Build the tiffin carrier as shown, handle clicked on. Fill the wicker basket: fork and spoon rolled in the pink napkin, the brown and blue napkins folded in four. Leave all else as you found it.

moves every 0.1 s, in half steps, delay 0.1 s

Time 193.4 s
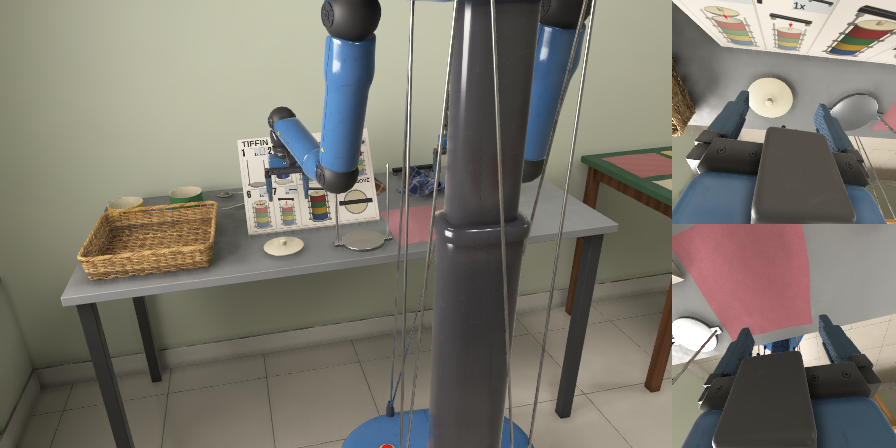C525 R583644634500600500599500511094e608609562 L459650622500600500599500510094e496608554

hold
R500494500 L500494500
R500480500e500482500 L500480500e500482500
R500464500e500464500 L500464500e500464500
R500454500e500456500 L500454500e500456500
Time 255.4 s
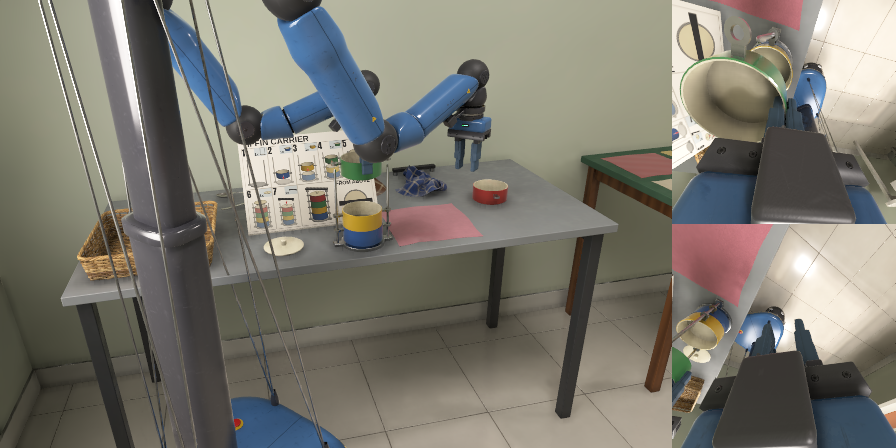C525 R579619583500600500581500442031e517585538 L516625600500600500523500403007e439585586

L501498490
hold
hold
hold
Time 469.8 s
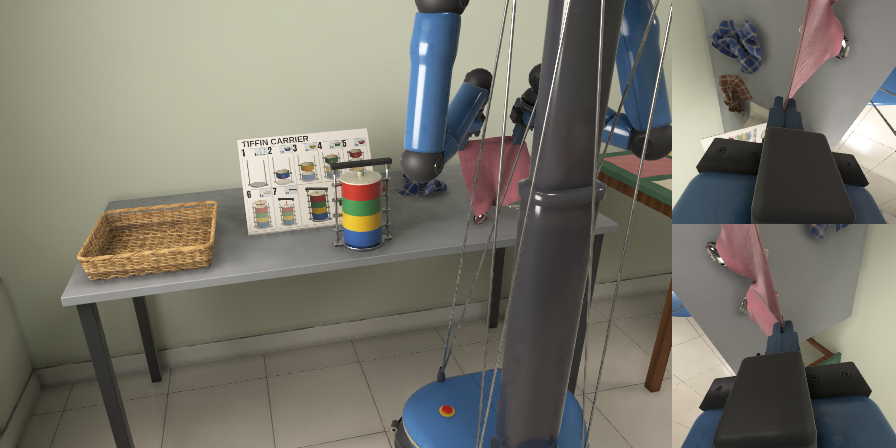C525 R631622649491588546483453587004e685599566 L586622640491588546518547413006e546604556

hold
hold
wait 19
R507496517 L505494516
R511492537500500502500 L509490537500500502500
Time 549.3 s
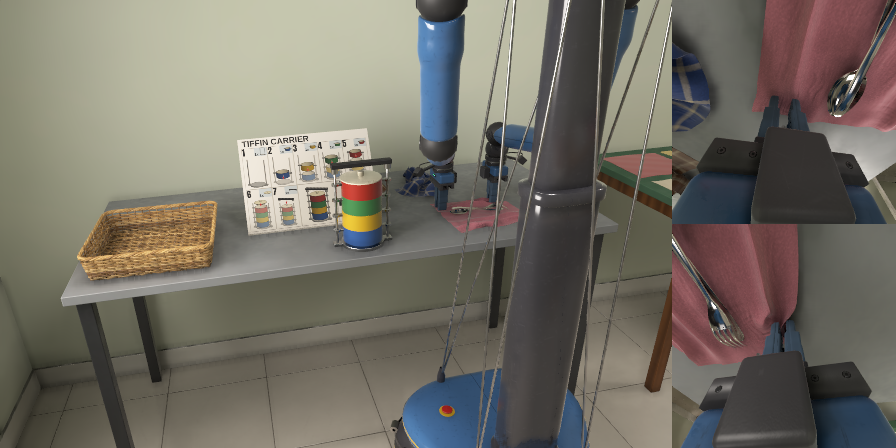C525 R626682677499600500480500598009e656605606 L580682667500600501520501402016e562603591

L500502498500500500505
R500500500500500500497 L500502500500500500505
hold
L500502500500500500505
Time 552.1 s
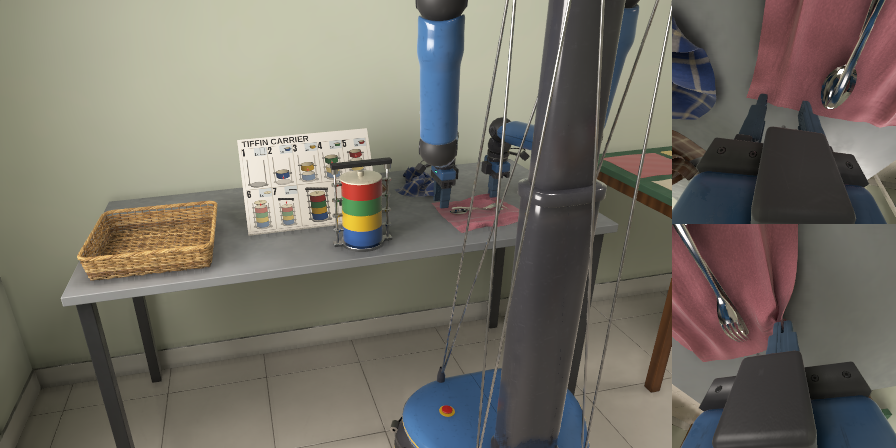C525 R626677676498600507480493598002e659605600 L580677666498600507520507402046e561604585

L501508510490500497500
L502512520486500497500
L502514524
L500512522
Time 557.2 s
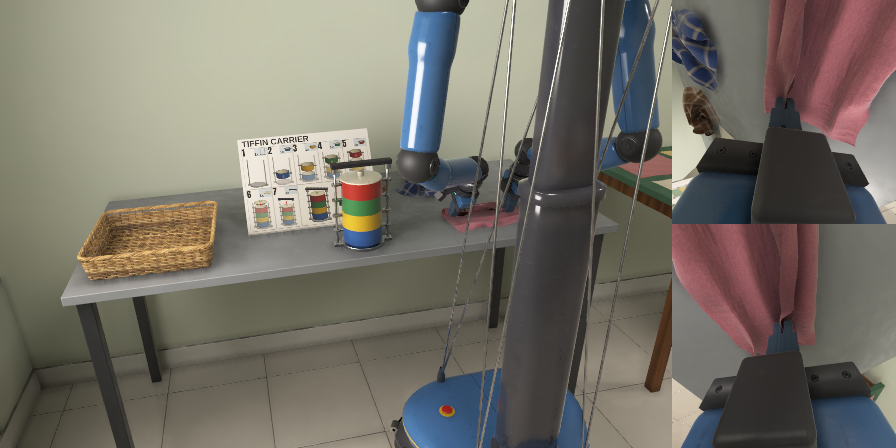C525 R631679651493594534481466592002e678601568 L586677645489582557516558420002e543603554

R500500500500500500514 L500500502500500502514
hold
L500500500
hold
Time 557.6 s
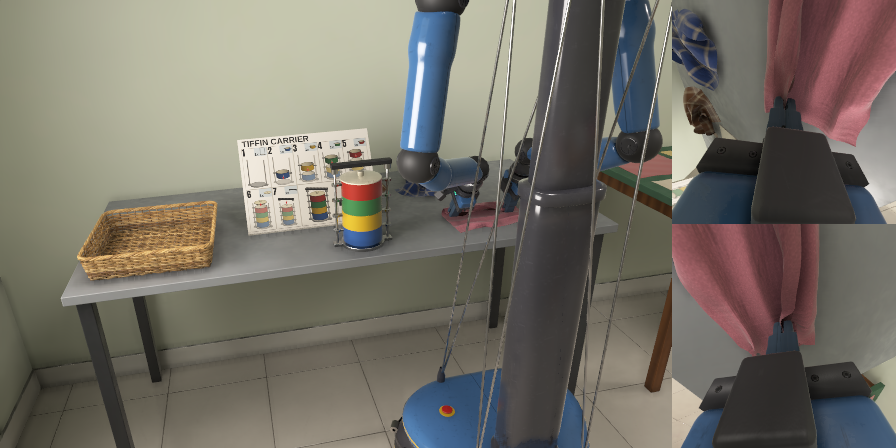C525 R631679651493594534481466592002e678601568 L586677645488582557516558420012e544604554

hold
hold
hold
hold
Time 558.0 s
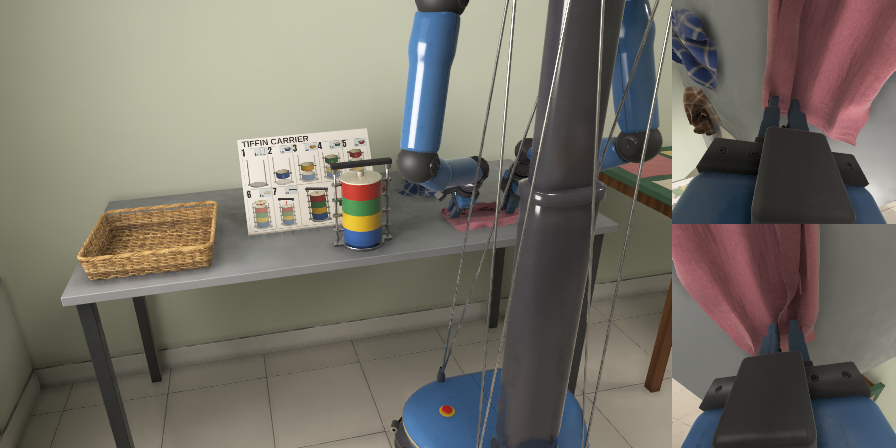C525 R631679651493594534481466592016e678601568 L585677645488582557516558420016e544604554

R500496500 L500496498
R500492498 L500492496
R500488496 L501490492
R501486494 L501488492
R503486494 L503482488
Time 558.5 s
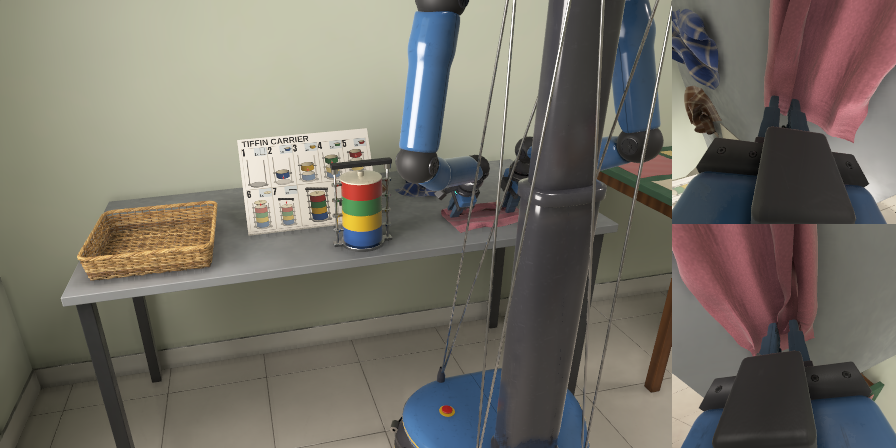C525 R631678651493594534481466592016e679601568 L586676644488582557516558420016e543603553

R502482496 L506472480
R505478492498500500530 L506472476490500497530
R507476487494500499500 L506484476476500494500
R511482485488500497500 L506496476466500493500
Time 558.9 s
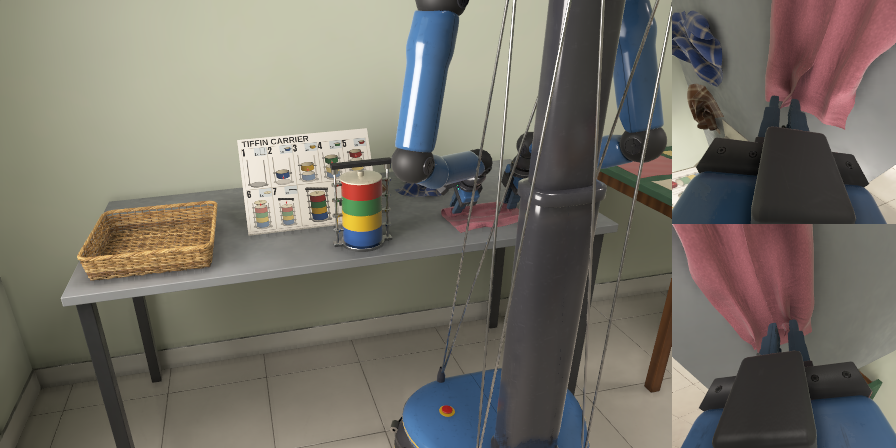C525 R632673650493594533481466592016e680600566 L587671640489583554516555418016e540603552

R513490485480500496500 L508500479462500493500
R515496485474500496500 L508502477461500493500
R517500485472500494500 L508502477461500493500
R518502483474500494500 L506502476462500493500
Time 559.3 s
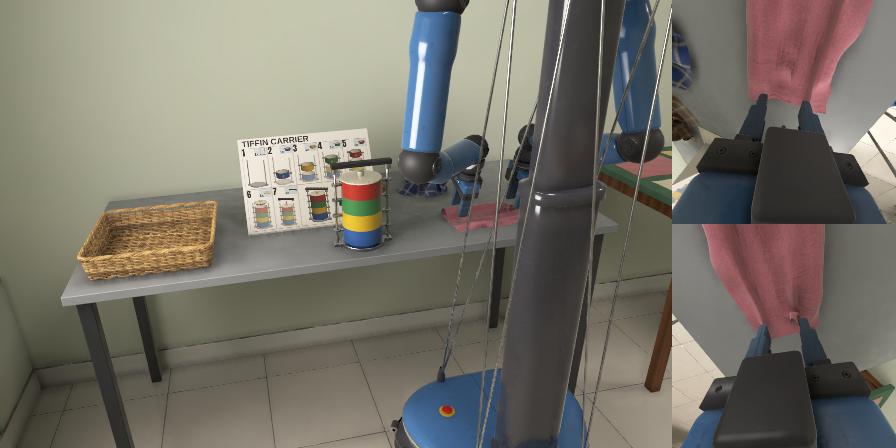C525 R634671646495597523481477595043e677601566 L588670636493594534518534408046e545604553

R515502485478500496500 L506502478466500493500
R513500487482500496500 L506500482474500496500
R511500491488500497500 L503500486480500496500
R507500495492500497500 L501500490488498497500
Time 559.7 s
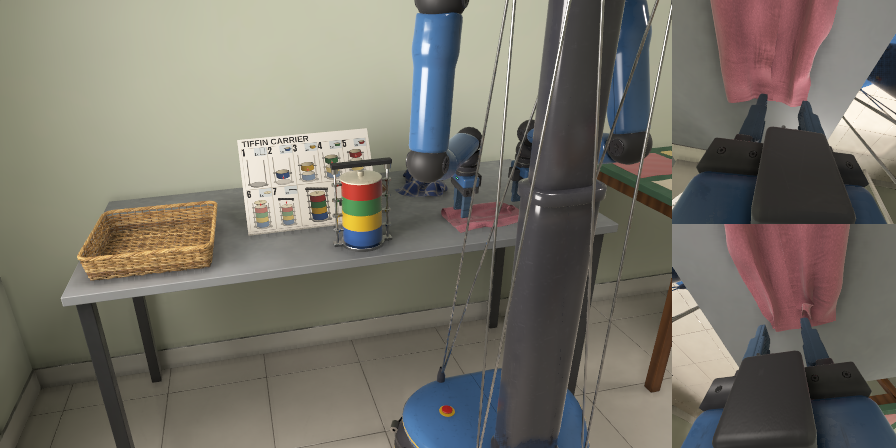C525 R638671643498600505480495598046e673602570 L589671631499600508519508402046e550605558

R502500498
L500500500498500500500
hold
hold
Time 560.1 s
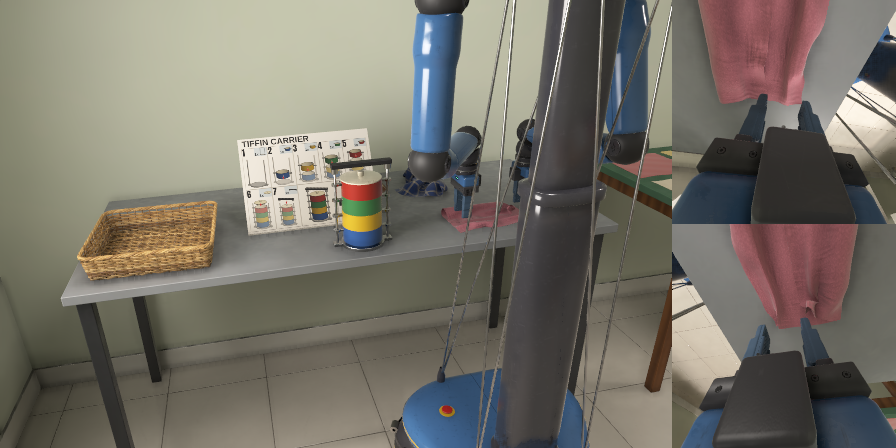C525 R639671642500600500480500598046e672603570 L590671629500600500520500402046e551605559

R500506498500500500488 L500506498502500500490
R500514498 L500514498
R500522498 L500524496
R502528498 L500530496
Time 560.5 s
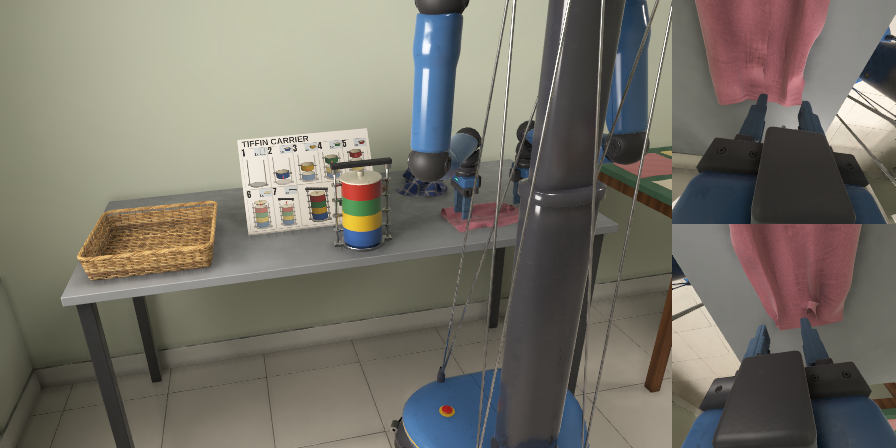C525 R639673642500600500480500598040e672603570 L590673629500600501520500402046e551605559

R502532496 L500532496
R500532496 L500530496
R500524498 L500524496
R500514500 L500516498
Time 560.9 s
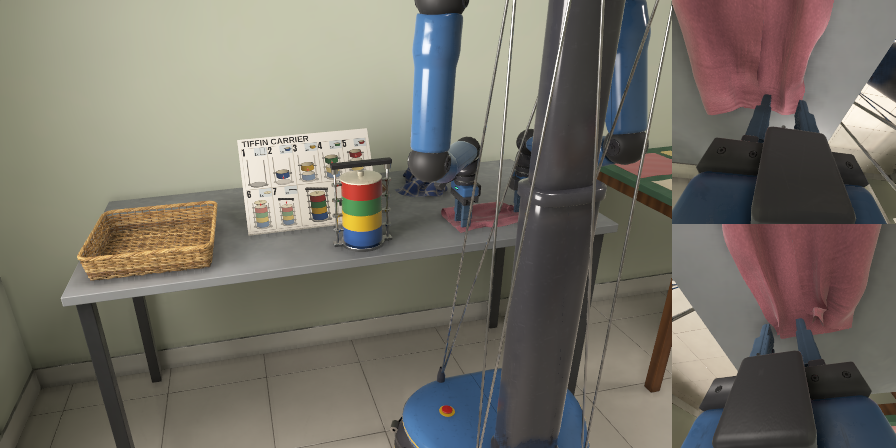C525 R639679641500600500480500598034e672603571 L590679628500600501520501402036e551605560

R500510500 L500510500
R500508500 L500508500
R500506500
L498504500
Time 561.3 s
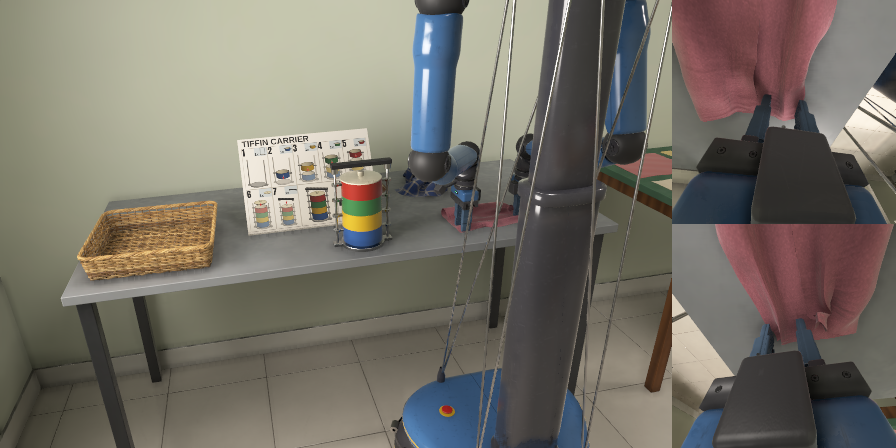C525 R639682641500600500480500598034e672603571 L590682628500600501520501402036e551605560

L498506500
hold
hold
R500506500500500500495 L500506500500500502495
R500506502500500500490 L498506502500500502490
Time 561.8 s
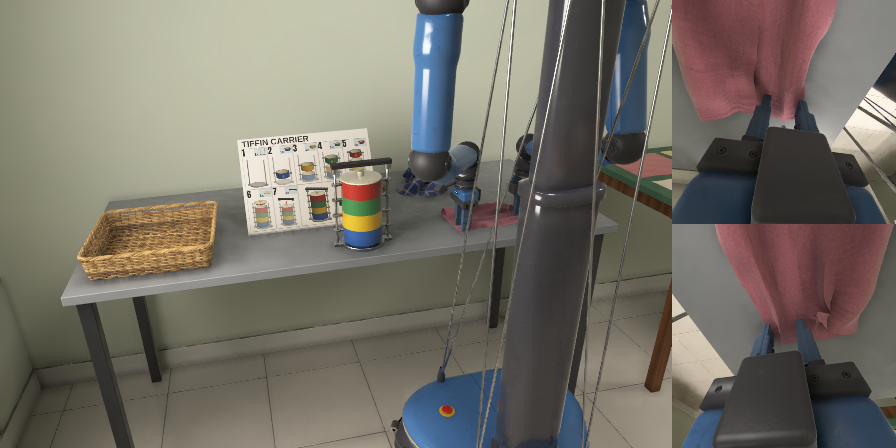C525 R639682641500600500480500598034e672603572 L590682628500600500520500402036e551605560

R500506504 L498506504500500500500
R499506506500500500490 L497506506500500500490
R499506506 L497504506500500500492
R499506506498500500490 L497504508500500500490
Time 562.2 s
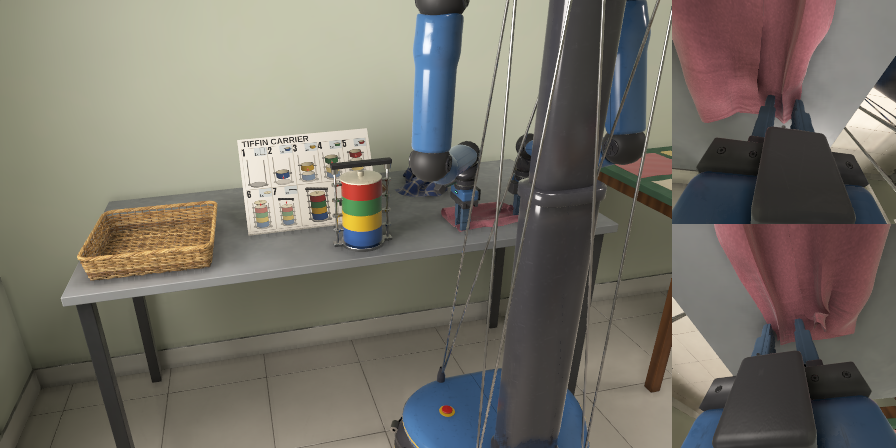C525 R639682642500600501480499598031e671603572 L590682628500600500520500402026e552605561

R499506506 L497504508
R499506506500500500490 L497504506500500500490
R499506506 L497504506
R502506504500500500493 L497504506500500500492
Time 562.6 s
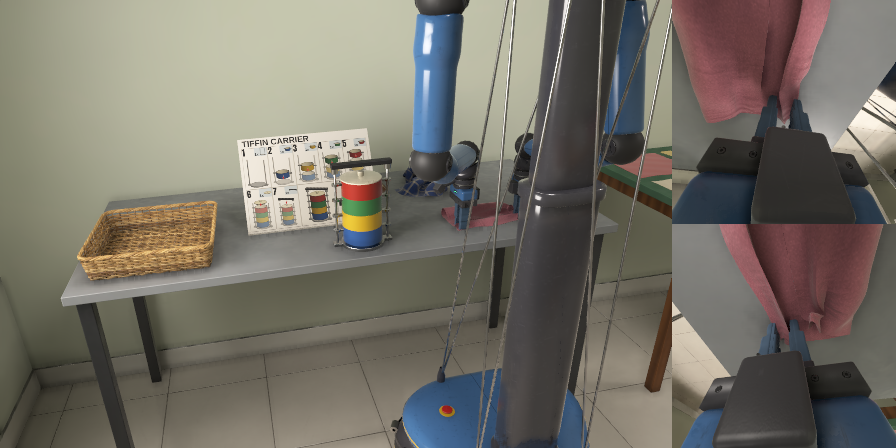C525 R639682643500600500480500598018e671603573 L589682630500600500520500402022e552605561

R499506506 L497504508
R499506506 L499504508500500500492
L499504506
R500506504 L498506504500500502493
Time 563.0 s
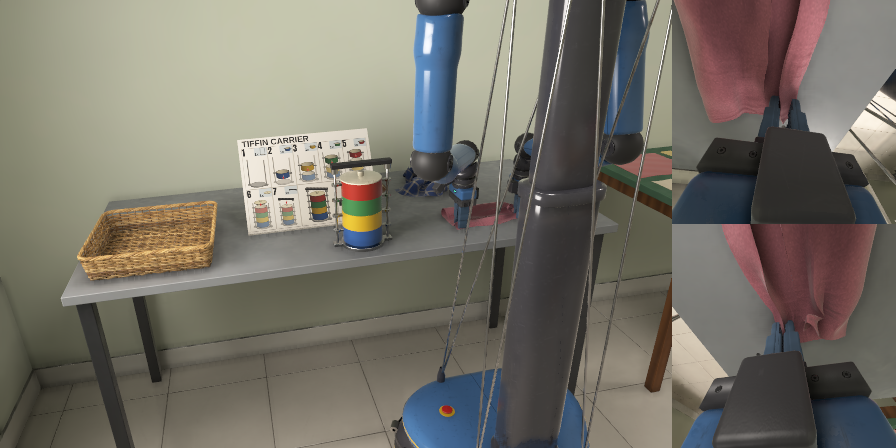C525 R638682644499600501480499598006e670604574 L589682631500600500520500402015e553605562

hold
L498504500500500500500
hold
hold
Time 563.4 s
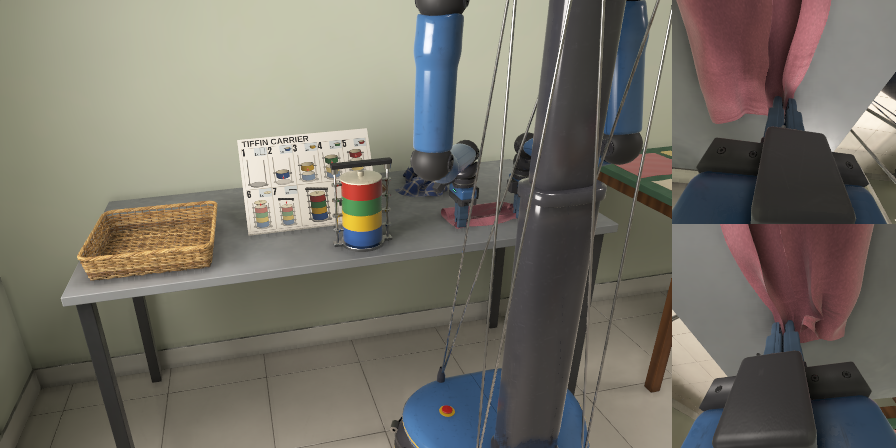C525 R638682645499600501480499598006e670604574 L589682632500600500520500402007e553605563

L500506500500500500495
hold
hold
hold
